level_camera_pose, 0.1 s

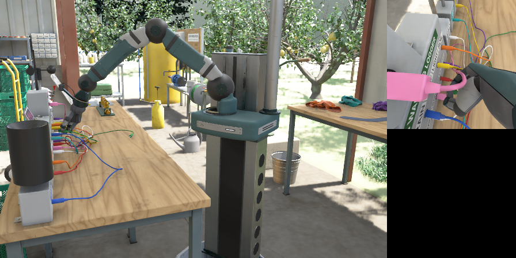R -545 387 1386, -40 70 -59, -11 61 79, 1, tips 18 35 107, 19 57 108, 7 46 61. Base. Camera 482, 0 25 97, 100 -1 0
R364597597460570441489561579001t500500500i500500500m500500500 B500500500

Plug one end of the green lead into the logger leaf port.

R365597597460570440487560579000t501516491i503485491
